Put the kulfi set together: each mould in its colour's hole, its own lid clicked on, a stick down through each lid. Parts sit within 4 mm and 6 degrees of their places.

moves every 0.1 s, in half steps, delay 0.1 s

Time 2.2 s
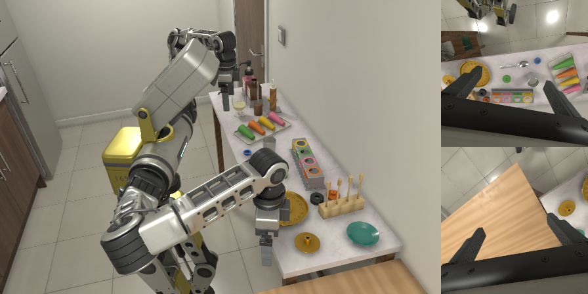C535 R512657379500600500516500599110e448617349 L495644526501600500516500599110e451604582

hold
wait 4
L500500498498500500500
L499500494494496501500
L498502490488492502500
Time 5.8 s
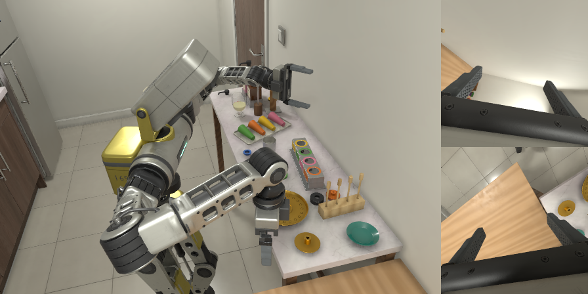C535 R512657379500600500516500599110e448616349 L562628503575504434511401507110e477648593

L481592481493482592500e537468480
L465584488500480585500e531464481
L455576497507476580500e529460479
L444568507513474575500e523460480
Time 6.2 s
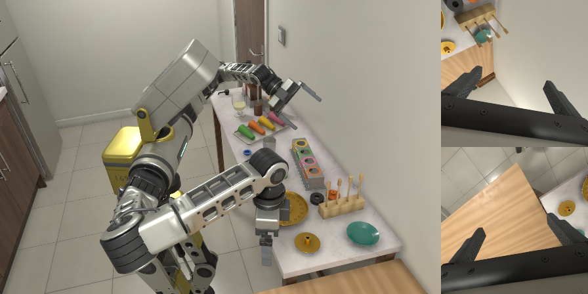C535 R512657379500600500516500599110e448616350 L559648498564549441570431519110e485641589

L438558515516474568500e519458479
L437544523520472559500e513458482
L436532529523472553500e511460482
L437524533524474549500e507462483
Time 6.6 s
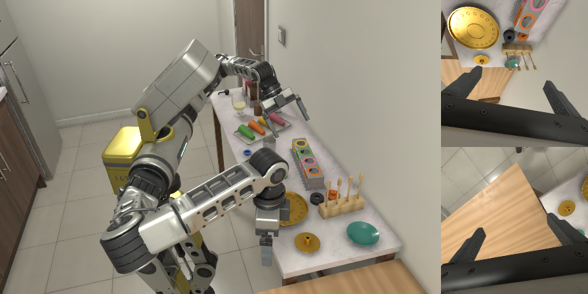C535 R512657379500600500516500599110e448616350 L546661502541582460590470531110e489632585

L441514534523476543500e503464483
L445506534524476534500e502468486
L451500533523478529500e500470486
L456498530520482525500e498472488
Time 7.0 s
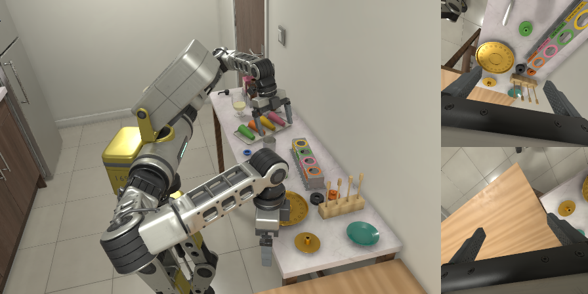C535 R512657379500600500516500599110e448617350 L533664509518597481589492545110e490625582

L464494526518484521500e498476490
L471494521515488516500e499482492
L478494516512490512500e499486494
L484496511508494509500e499490494
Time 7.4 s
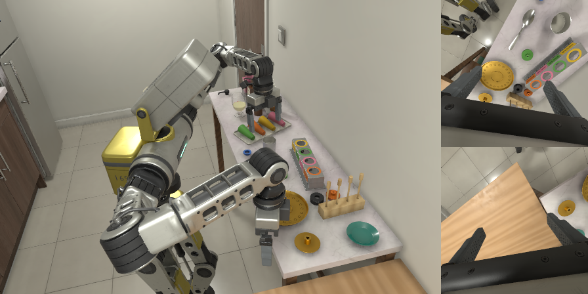C535 R512657379500600500516500599110e448616350 L525663515504600496583499555110e489620580

hold
L498500502502498502500
hold
L500500500500500500500
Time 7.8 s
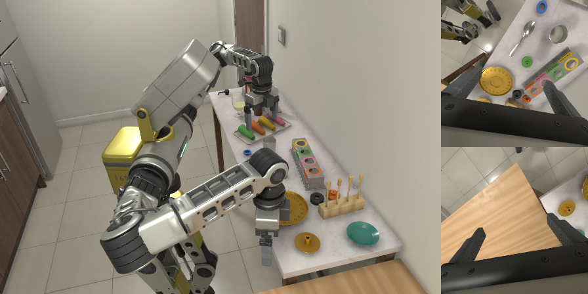C535 R512657379500600500516500599110e448616350 L523663516500600500581500558110e489618579

hold
B499500502
B494500510
B485500523
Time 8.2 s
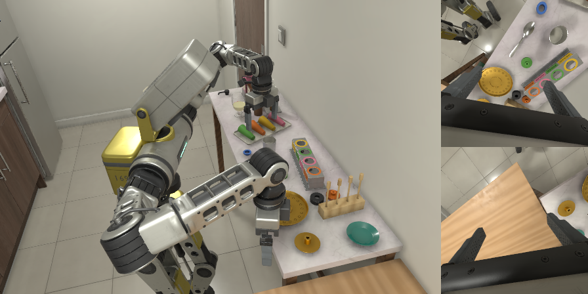C535 R513657379500600500516500599110e448616350 L523663517500600500581500559110e489618579

R498498502 B476499537
B468498550
R498498502 L496500502 B462498561
B457498569
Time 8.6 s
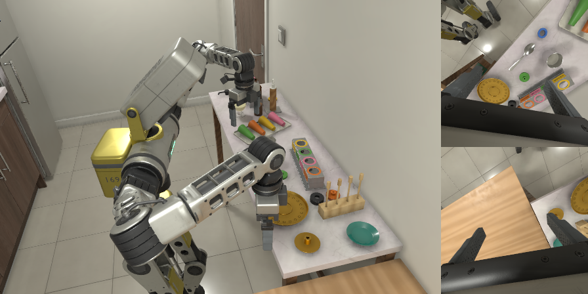C535 R512657391500600500504500600110e451616353 L505663529500600500573500568110e468618586

B454497573
L498498502 B453497574
R500500498 B455497572
B459497566
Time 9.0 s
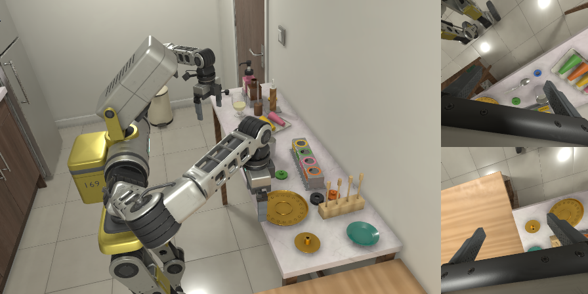C535 R507657413500600500482500598110e457616362 L471663546500600500557500582110e423619593

R502502500 B464497558
B470498548
L503500497 B478499536
B487500522
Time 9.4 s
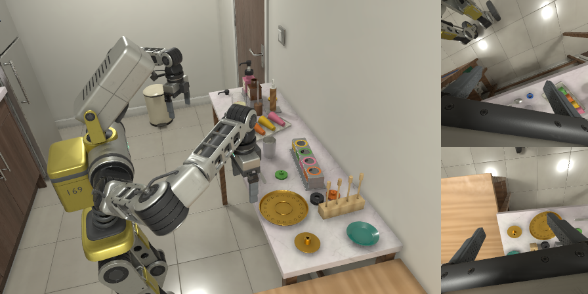C535 R501657428500600500466500594110e460616370 L443663552500600500543500591110e385619591

R503502499 B497500509
R503502497 L504502500 B507500505
B519500510
B530501519
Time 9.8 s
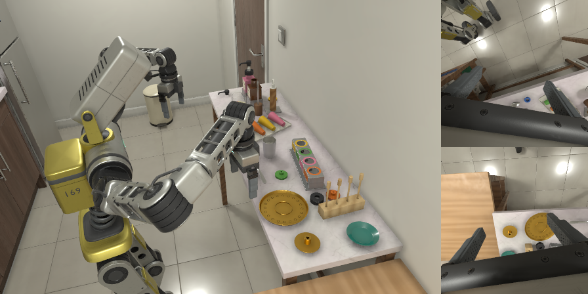C535 R502657431500600500463500593110e462616372 L440663554500600500539500592110e378618590

B540501527
B549502532
R501500503 B557502537
B562502540
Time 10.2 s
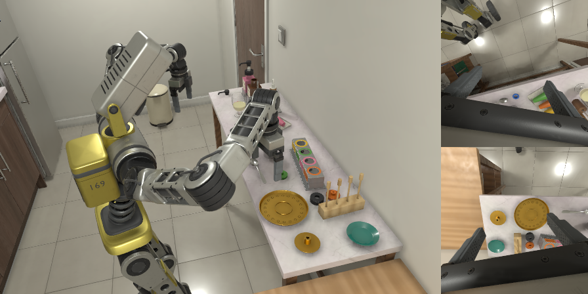C535 R522657449500600500455500589110e483616385 L450663566500600500532500595110e384618596

B565502543
L499500502 B566503543
B566503543
B563503541
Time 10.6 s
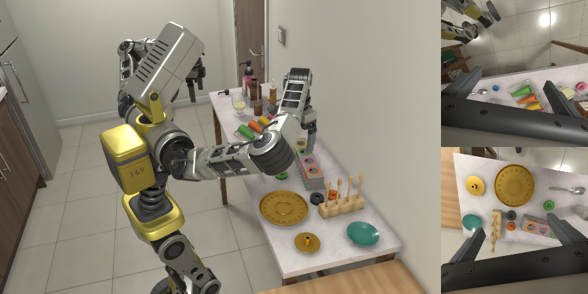C535 R549657479500600500444500583110e518616410 L462663586500600500519500598110e393619607

B558502538
B551502533
B542501528
B532501522
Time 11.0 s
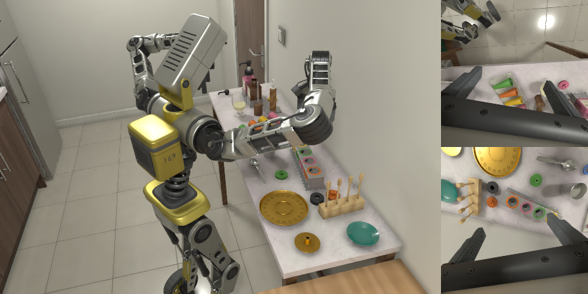C535 R568657507500600500435500576110e547616436 L471663604500600500508500600110e400619618

B522500515
R498498496 L500498497 B511500507
B502500496
B499500482
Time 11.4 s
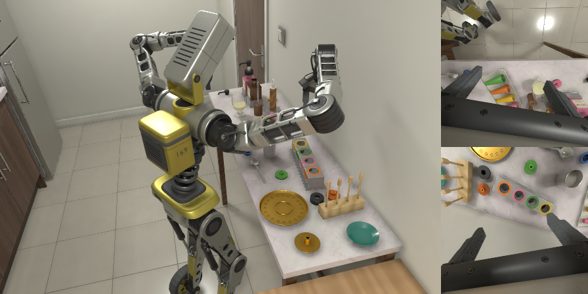C535 R574657517500600499433500574110e558616448 L473663611500600500505500600110e402618623

B499500466
R501502498 L503500500 B500500452
R503502497 B501500441
L501500498 B501500433
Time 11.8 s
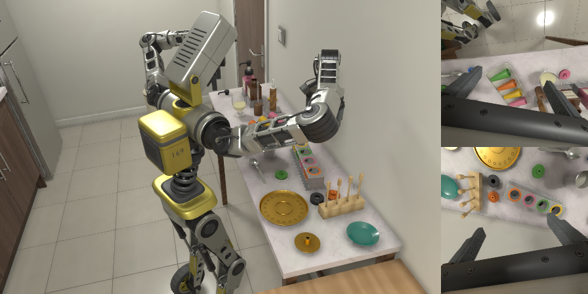C535 R574657503500600500441500581110e551616438 L484663607500600500516500599110e413618626

B500500429
B500500430
R498500499 B500500434
L500500500 B500500442
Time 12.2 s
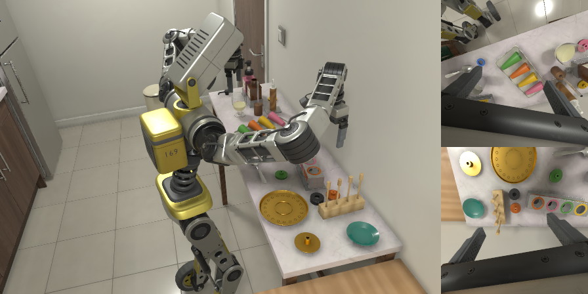C535 R570657477500600500460500591110e535617419 L504663597500600500536500593110e438618631

B500500453
R499500502 B500500467
B500500483
R501500504 L498500501
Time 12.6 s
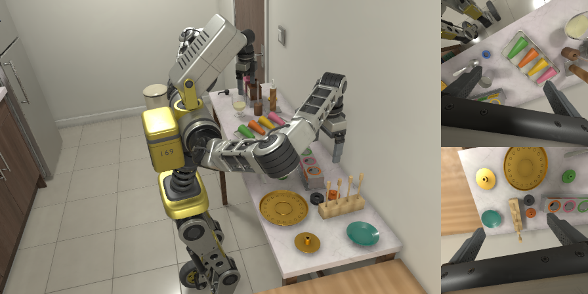C535 R565657462500600500472500596110e521617407 L515663590500600500548500588110e456618632

L497500503
hold
L500500500
hold
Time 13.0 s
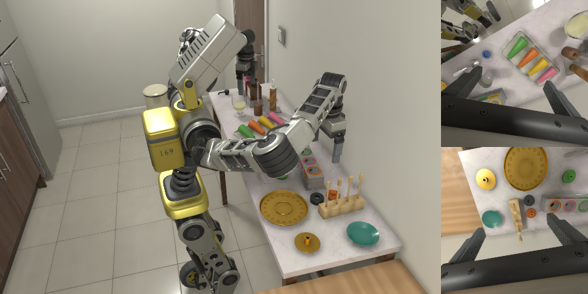C535 R565657462500600500472500596110e520617407 L515663590500600500548500588110e457618632

hold
R499500504500500500460 L502504501500500500460
R499502518499506502460 L510518507500506500460
R499506539499512504460 L521538514500512500460
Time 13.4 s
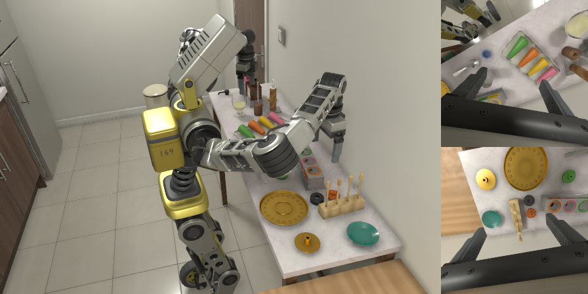C535 R565657463500600500472500596091e520616407 L515663590500600500548500588078e457619632

R497508566496520507485 L533564524500518500476
R496510586495528509500 L542582533500524500500
R495512596495532509500e535462579 L548592537500528500500e526528505
R494512598495532509500e533464587 L550594535500528500500e530526503
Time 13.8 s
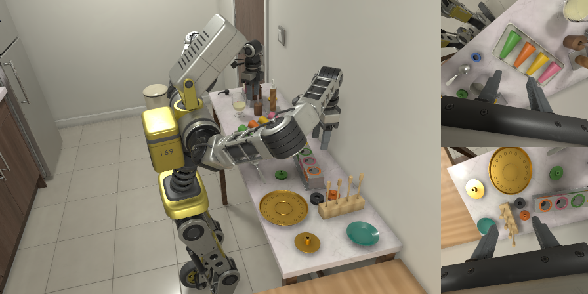C535 R564659478494600497489502599060e526611417 L523678596499600500561500579045e461624633

R494512600495532509500e532474591 L551592534501528498500e535528502
R494512600497532510500e531482593 L550592535501528498500e536530498
R494512600497532510500e527490593 L548592535501526498500e538530497
R494512600497532512500e524496595 L547584532499526498500e539530495
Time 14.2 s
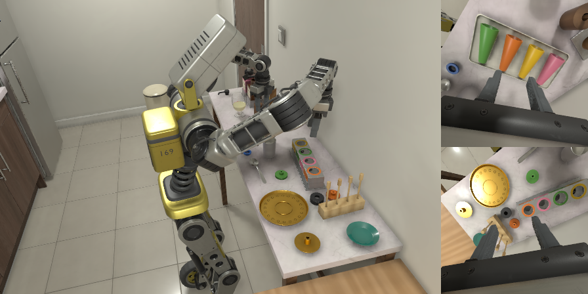C535 R563662499486599496513506599060e533605437 L533698603499600500576500565045e468630633

R495512603497532512500 L536566525501520498500e531524494
R496512601495532509500 L524544517501514498500e520514495
R494512600495532509500 L512520508e511508497
R494510600495532509500
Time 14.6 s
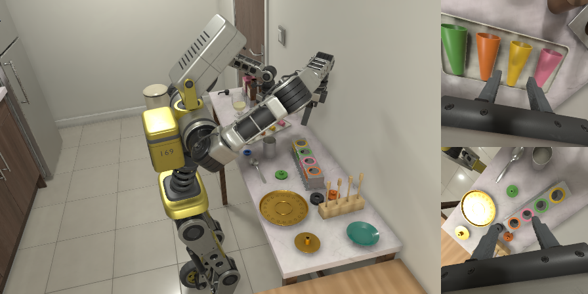C535 R561665524476597497538512592060e538607463 L540711608500600500584500554045e475635632

R494512600495530509500
R495512601497530510500
R494512598497530510500 L500500500
R494510590498528508500
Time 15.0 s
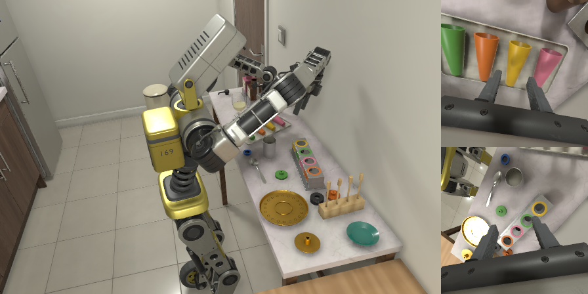C535 R560667543469595499554518582060e539613480 L540711608500600500584500554045e475635632

R497508568496522505500
R500506544499516504500
R502502521
R502500507
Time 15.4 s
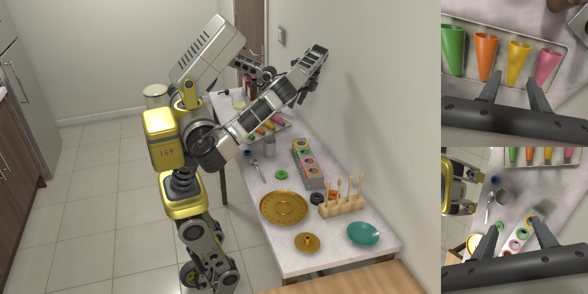C535 R559669556466594502565522573060e536622496 L540711608500600500584500554045e475635632

hold
hold
L501520498
L501540496
R500500500 L501552498
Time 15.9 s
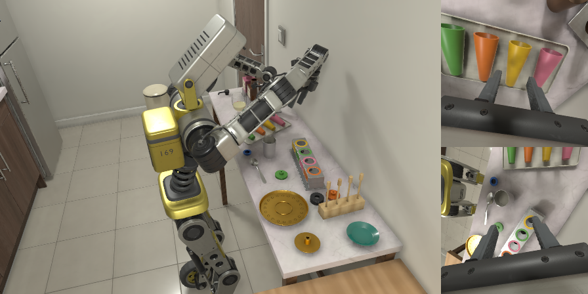C535 R559668556466594502565522573060e536623497 L540712608500600500584500554045e476636632

L500552500
L498542499e508524500
L500528500e501522502
L500512500500500500500e499514502
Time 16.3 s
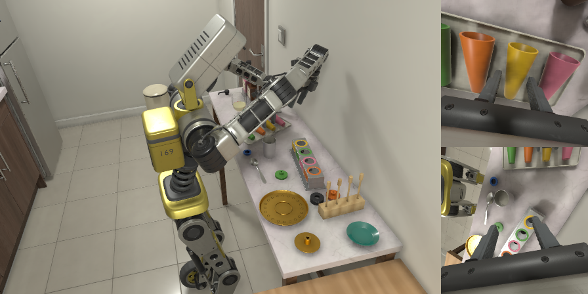C535 R559668556466594502565522573060e536623497 L540723607500600500584500554045e478640632

hold
hold
L500500500500500500484
hold
